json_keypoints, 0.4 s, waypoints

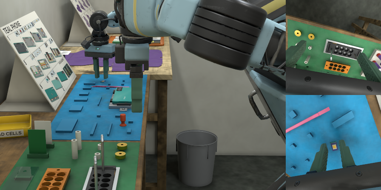R 573 -530 28, -1 0 -100, 95 -31 -1, 25. L 396 238 182, 1 -1 -100, -4 100 -1, 110. Base. Camera 346 1180 477, 4 -95 -29, -100 -4 0
{"right": {"points": [573.8, -530.7, 148.4, 551.0, -523.2, 28.7, 594.1, -537.3, 28.2]}, "left": {"points": [395.0, 238.9, 301.8, 393.4, 303.2, 181.4, 398.3, 173.3, 182.2]}, "base": [0.0, 0.0, 0.000]}

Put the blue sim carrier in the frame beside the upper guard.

{"right": {"points": [573.5, -529.9, 130.2, 551.1, -522.9, 10.3, 594.3, -536.8, 10.0]}, "left": {"points": [395.0, 239.1, 301.9, 393.3, 303.3, 181.5, 398.2, 173.4, 182.3]}, "base": [-0.1, 0.0, 0.000]}
